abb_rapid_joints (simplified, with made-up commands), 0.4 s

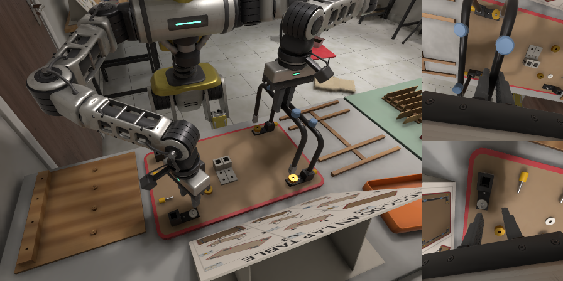R joints 84 25 -96 81 86 -81 118, 501 -102 66, 1 0 -100, -87 -48 -1, 34. L joints 108 47 -96 113 -76 92 -112, 396 175 217, 0 0 -100, 6 -100 0, 13. Torso joints 375. Base. Camera 813 -124 591, -67 17 -72, 27 96 -2
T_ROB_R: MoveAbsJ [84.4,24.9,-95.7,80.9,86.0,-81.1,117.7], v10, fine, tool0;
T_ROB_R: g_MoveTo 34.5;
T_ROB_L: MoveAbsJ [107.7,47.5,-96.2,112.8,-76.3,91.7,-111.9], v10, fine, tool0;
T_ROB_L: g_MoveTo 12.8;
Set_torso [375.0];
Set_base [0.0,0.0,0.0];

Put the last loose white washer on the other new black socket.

T_ROB_R: MoveAbsJ [85.0,29.3,-96.9,92.7,85.1,-80.8,81.6], v150, fine, tool0;
T_ROB_L: MoveAbsJ [107.9,47.4,-96.1,112.7,-76.1,91.9,-111.9], v10, fine, tool0;
T_ROB_L: g_MoveTo 0.0;
Set_torso [373.8];
